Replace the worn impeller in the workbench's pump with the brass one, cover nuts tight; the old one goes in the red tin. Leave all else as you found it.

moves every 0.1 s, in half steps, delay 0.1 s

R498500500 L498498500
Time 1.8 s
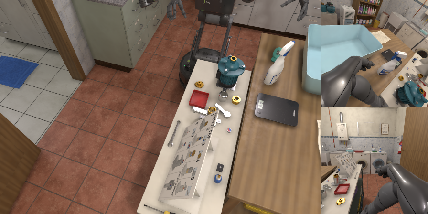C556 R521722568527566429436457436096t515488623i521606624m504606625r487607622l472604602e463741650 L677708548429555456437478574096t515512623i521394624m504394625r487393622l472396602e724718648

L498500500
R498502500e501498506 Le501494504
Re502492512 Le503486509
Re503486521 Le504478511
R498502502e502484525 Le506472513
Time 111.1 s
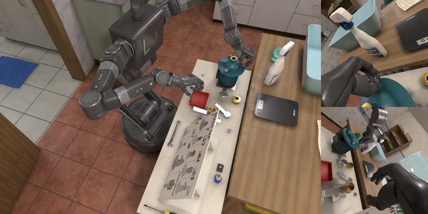C556 R532730426543588482583469546035t515522624i523572626m506572625r490540566l479539559e423697387 L610753490500600500400500501005t515464625i524443625m506445625r490460559l479460554e575681566

L502494502
hold
Lt501485495m500505498r500499499l500499499
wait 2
L500492502
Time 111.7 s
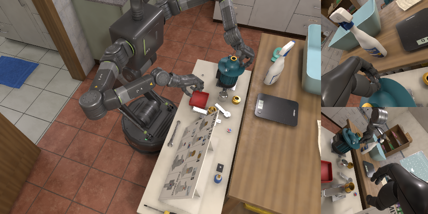C556 R532730426543588482583469546035t515522624i523572626m506572625r490540566l479539559e423697387 L610752491500600500400500501005t515464625i524442625m506445625r490458556l478458551e575681566

hold
L502490502
L502488502
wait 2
L500496502
Lt502493497i500501499r500499500
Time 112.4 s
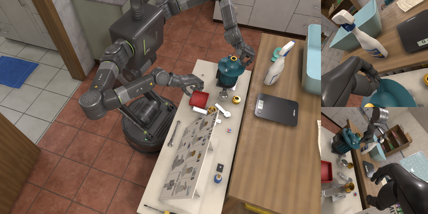C556 R532730426543588482583469546035t515522624i523572626m506572625r490540566l479539559e423697387 L611751491500600500400500501000t515457623i523447624m506447624r490458556l478458551e574680567

L500502500500502500500i500501500
L498502500500506500500t501498499i500498501m500500499r500500502l500501501
L498504500500518500500t501507501i501493501m500493500r500501504l501503503
L498504500500554500500t500512502i501489502m500489501r500502508l501502507e499508544
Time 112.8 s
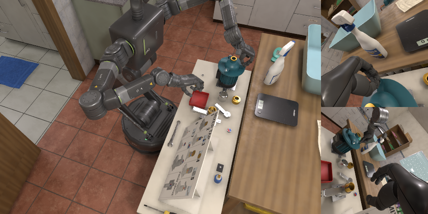C556 R532730426543588482583469546035t515522624i523572626m506572625r490540566l479539559e423697387 L611751491500600500400500503000t515458622i523447624m506446624r490458557l478459552e574680567

L498504500500590500500t500514502i501490501
L497504504500606500500t500514503r500501505l500500504e494518578
L497502504498602500500t500507501
L497496504498594500500t500501500l500500501
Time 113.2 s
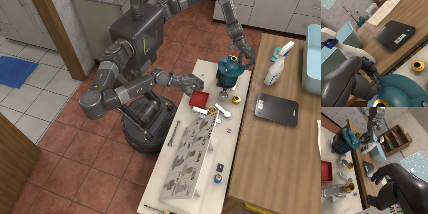C556 R532730426543588482583469546035t515522624i523572626m506572625r490540566l479539559e423696387 L611752490500600501416499554021t515472625i524436625m506436625r490460565l479461559e574683577

L498498502498588500500t500498499
L500498500498582500500
L500500500498582500500t500499500e510562512
L500500500500586500500e513580496
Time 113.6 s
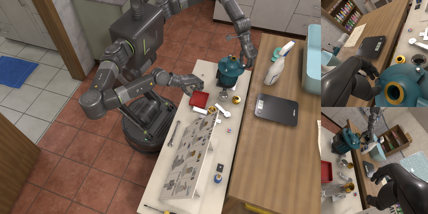C556 R532730426543588482583469546035t515522624i523572626m506572625r490540566l479539559e423696387 L610752490500600500457500590020t515471624i524436625m506436625r490460566l478461559e574688584

L497502504500590500500e515592482
L497500504498574500500t500495500i500504500m500505500
L497502504498544500500e507540479
L498496500t500495500i500504500m500505500
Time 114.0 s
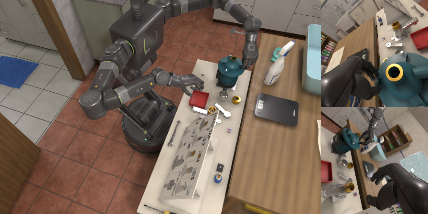C556 R533730426543588482583469546035t515522624i523572626m506572625r490540566l479539559e423696387 L610753491499600500507500600016t515468624i524438625m506438626r490460566l478461559e576702582

Lt500496500i500504500m500499499
Lt500498500i500504500m500498500
Lt500501500i500504500
Li500504500
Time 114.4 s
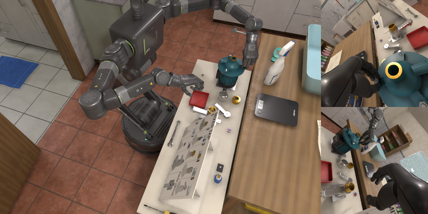C556 R532730426543588482583469546035t515522624i523572626m506572625r490540566l479539559e423696387 L610752491500600500510500599010t515466625i524442625m506439625r490460566l478461559e576704581

Lt500497499i500501500m500501500
Lt501493498i499501499m500502499r500500498l501500499
Lr500500497l501500498
L498498502500482500500t500495499l501500497
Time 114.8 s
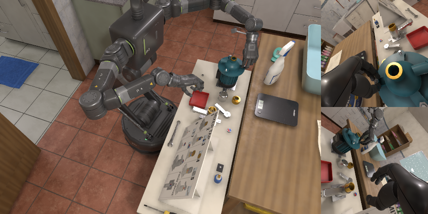C556 R532730426543588482583469546035t515522624i523572626m506572625r490540566l479539559e423696387 L610752491500600500510500599009t515465624i524443625m506440625r490460565l479461559e576704581

L500498500500452500500i500502499m500501500r500500497e494478523
L500496500500426498500l500499498
L498496500500414498500r499499498
L498496500498414500500
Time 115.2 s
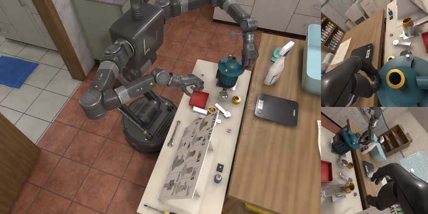C556 R532730426543588482583469546035t515522624i523572626m506572625r490540566l479539559e423696387 L610752491500600501478499598007t515464624i524443625m506440625r490460561l479460556e575701584

L500498498498414500500t501496499i499503500m500502499l500500499e499460496
L500498500500410500500t501495499m500503499r500499499
L500498500500404500500i499503499r500499498l500499498
L500498500500398500500t501494498e508476447
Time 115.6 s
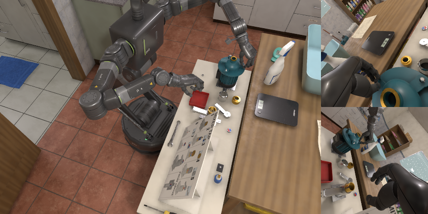C556 R532730426543588481583469546035t515522624i523572626m506572625r490540566l479539559e423697387 L610752491500600500429500571006t514463624i524443626m506441625r490459560l479460555e574694585

L502498498500386500500
L502498500500374500500r500500499
L502498500500366500500e508490384
L502498500500364500500
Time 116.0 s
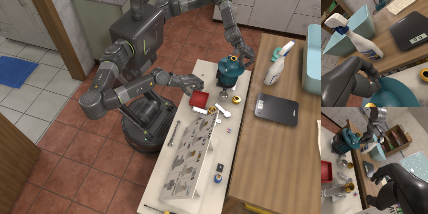C556 R532730426543588481583469546035t515522624i523572626m506572625r490540566l479539559e423697387 L610752490499600500400499504006t515464624i524444625m506442625r490458559l478459553e577691572

L502498502500360500500e496506374
L501502504502360500500e485502376
L501502504502360500500e473488374
L501498504502362500500e466488383
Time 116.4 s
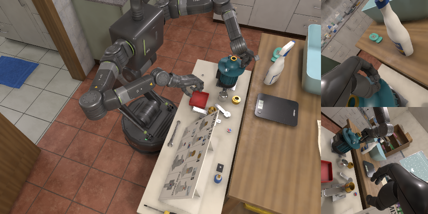C556 R532730426543588482583469546035t515522624i523572626m506572625r490540566l479539559e423697387 L611753490500600500434500425007t514465624i523445625m506442624r490458558l478459553e576691550

L499498504500388500500
L499498504498430502500
L499498504498468502500
hold
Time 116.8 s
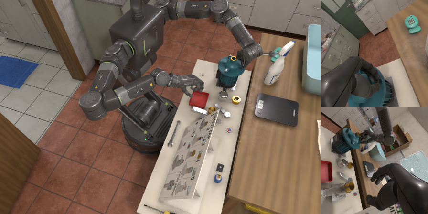C556 R532730426543588482583469546035t515522624i523572626m506572625r490540566l479539559e423697387 L611752490500600500492500400007t514464624i523444625m506442625r490458558l478459553e572691533

hold
hold
L499500504500502502500t502493498i500501500
L499498504500506502500t501497499
L497496506500518500500t500501500i500500499m500499500
